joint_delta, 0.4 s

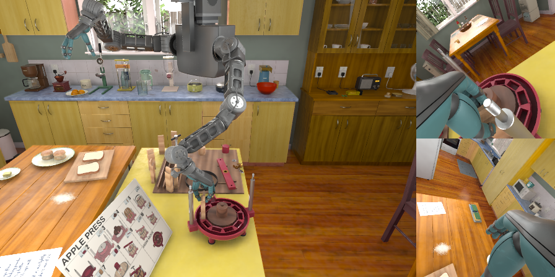R joints 92 43 -63 97 -115 94 -133, 602 -198 1525, 0 0 -100, 100 0 0, 96, tips 15 -12 123, 21 106 124, 4 106 125, -13 107 122. L joints 37 32 -39 52 22 -102 139, 511 478 1011, 1 1 -100, 66 -75 0, 13, tips 15 -31 124, 23 -59 125, 6 -59 125, -10 -43 56. Torso joints 738. Base. Camera 1124 1054 1692, -67 -60 -44, -67 74 0

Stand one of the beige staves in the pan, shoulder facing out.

L500500500500500501500505t500503500i500496500m500497500r500500500 B500500500
